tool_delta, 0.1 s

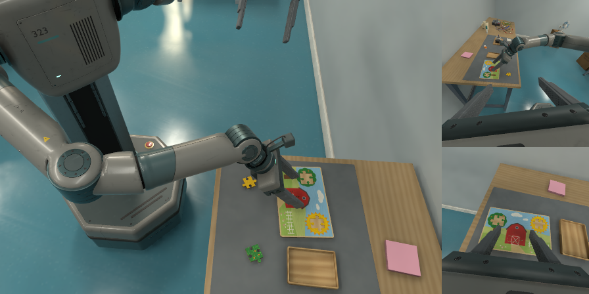R 204 774 426, 61 79 -1, -1 0 -100, 79. L 116 519 778, -20 55 -81, -95 -30 3, 128. Camera 1602, 0 81 59, 100 0 0

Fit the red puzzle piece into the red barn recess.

R497498446500500500500 L500500500500500500500
